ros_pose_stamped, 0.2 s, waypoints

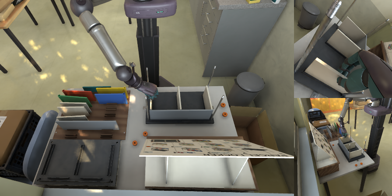R 495 31 123, 5 3 -100, 0 100 3, 3, tips 15 37 124, 24 55 126, 6 56 125, -11 43 56, -22 42 51. Base. Camera 1058 71 917, -57 -6 -82, -3 100 -6
pose: {position: {x: 0.4946, y: 0.0306, z: 0.1230}, orientation: {x: 0.001, y: 1.000, z: 0.015, w: 0.023}}
gripper: {position: 0.0030}
thumb: {thumb_x: 0.0147, thumb_y: 0.0374, thumb_z: 0.1241}
index: {index_x: 0.0235, index_y: 0.0553, index_z: 0.1255}
middle: {middle_x: 0.0064, middle_y: 0.0556, middle_z: 0.1255}
ring: {ring_x: -0.0105, ring_y: 0.0429, ring_z: 0.0560}
little: {little_x: -0.0221, little_y: 0.0419, little_z: 0.0509}
base: {forward: 0.0000, left: 0.0000, turn_left: 0.000}

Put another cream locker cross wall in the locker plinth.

pose: {position: {x: 0.4946, y: 0.0300, z: 0.1164}, orientation: {x: 0.005, y: 1.000, z: 0.015, w: 0.016}}
gripper: {position: 0.0000}
thumb: {thumb_x: 0.0168, thumb_y: 0.0492, thumb_z: 0.1202}
index: {index_x: 0.0221, index_y: 0.0483, index_z: 0.1229}
middle: {middle_x: 0.0056, middle_y: 0.0497, middle_z: 0.1222}
ring: {ring_x: -0.0107, ring_y: 0.0432, ring_z: 0.0559}
little: {little_x: -0.0217, little_y: 0.0419, little_z: 0.0508}
base: {forward: 0.0004, left: 0.0007, turn_left: 0.000}
